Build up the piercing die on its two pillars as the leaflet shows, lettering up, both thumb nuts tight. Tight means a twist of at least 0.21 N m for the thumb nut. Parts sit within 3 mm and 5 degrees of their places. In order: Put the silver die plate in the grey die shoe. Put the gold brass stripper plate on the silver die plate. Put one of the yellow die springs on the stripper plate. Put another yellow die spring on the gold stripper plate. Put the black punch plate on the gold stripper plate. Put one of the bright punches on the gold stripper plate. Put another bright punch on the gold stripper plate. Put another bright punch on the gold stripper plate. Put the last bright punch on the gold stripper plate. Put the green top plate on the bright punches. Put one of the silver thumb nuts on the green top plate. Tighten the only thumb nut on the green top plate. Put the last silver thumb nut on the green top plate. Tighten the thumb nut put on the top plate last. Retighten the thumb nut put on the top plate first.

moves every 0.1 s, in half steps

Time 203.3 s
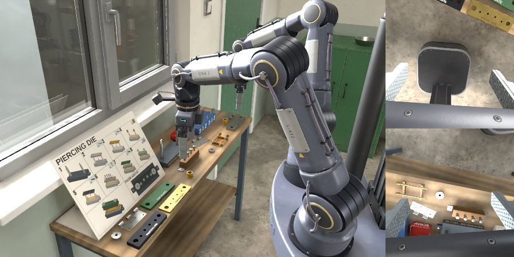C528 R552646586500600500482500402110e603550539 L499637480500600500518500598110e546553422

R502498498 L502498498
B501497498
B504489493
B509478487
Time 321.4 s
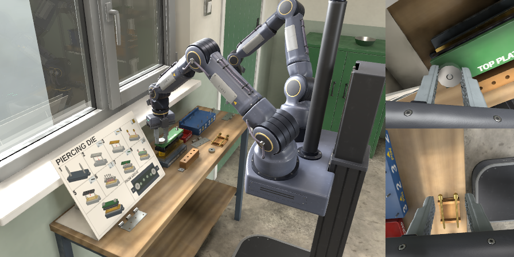C528 R552675649500600500589500454040e605561631 L470688577500600500591500541029e511580531

L503500497500602500500
L503500497500604500500
L503500497500602500500
L503500497500602500500
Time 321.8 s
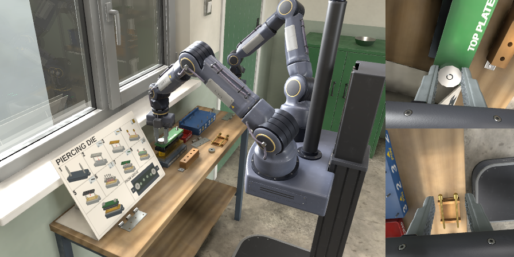C528 R552675649500600500589500454040e605561631 L470688577500600500594500466029e506582525

L503500497500602500500
L503500497500602500500
L503500497500604500500
L503500497500604500500
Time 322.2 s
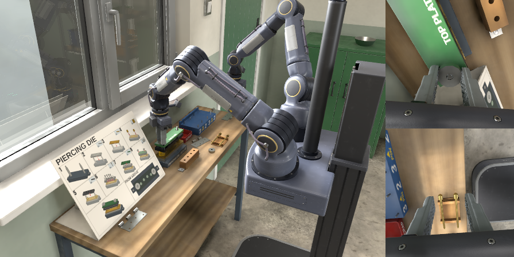C528 R552675649500600500589500454040e605561631 L470688577500600500544500410029e501585520

L503500497500604500500
L503500497500604500500
L503500497500604500500
L503500497500604500500
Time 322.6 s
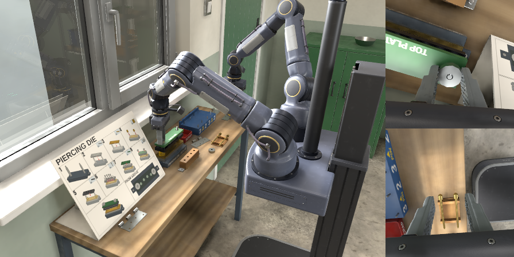C528 R552675649500600500589500454040e605561631 L470688577500600500468500405029e498588516

L503500497500602500500
L503500497500594500500
L503498497500558500500
L503498497500524500500
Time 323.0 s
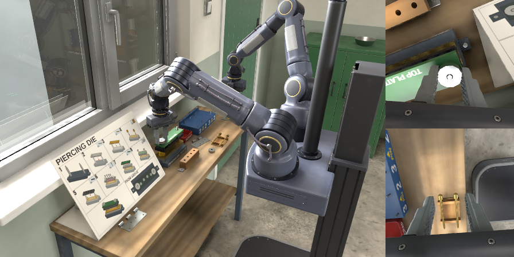C528 R552675649500600500589500454040e605561631 L470688577500600500418500443029e495591513

hold
hold
L503498497500498500519
hold
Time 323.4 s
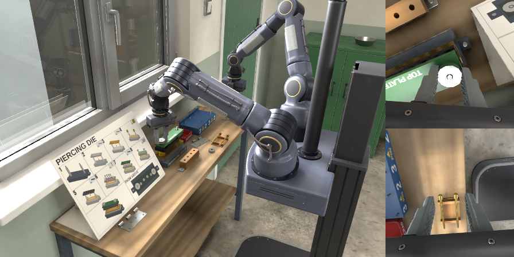C528 R552675649500600500589500454040e605561631 L470688577500600500416500445032e495591513

hold
hold
L500498500
L500484500
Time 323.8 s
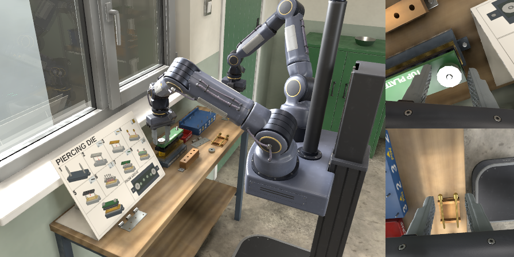C528 R552675649500600500589500454040e605561631 L470688577500600500417500445048e495591513

L504468499500498500500
L518450504500484500500
L530444511500466500500
L545456518500436500500
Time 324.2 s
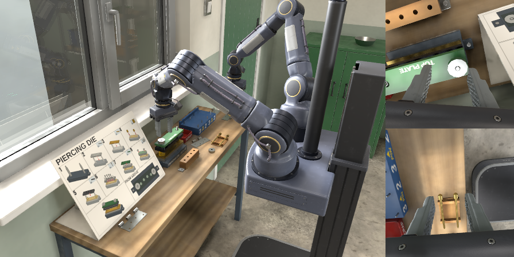C528 R552675649500600500589500454040e605561631 L475678579500600500429500430048e498585512

L554474524500410500500
L562486526500400500500
L562492526500396500500
L562494526500396500500
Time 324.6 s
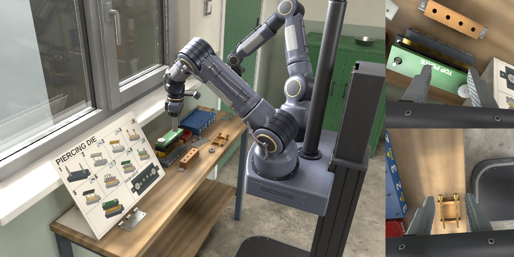C528 R552675649500600500589500454040e605561631 L488675585500600500496500400048e506577519

L562498526500396500500
L562500524500396500500
L562498524500398500500
L564498526500396500500e556478545
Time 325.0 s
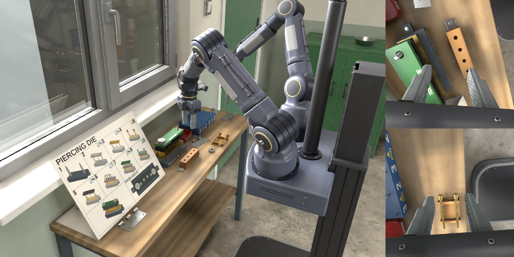C528 R552675649500600500589500454040e605561631 L501675591500600500567500425048e516572527

L564498526500394500500e560480546
L564500526500396500500e559484541
L560502523500398500500e557490539
L560512523502396500500e560496544
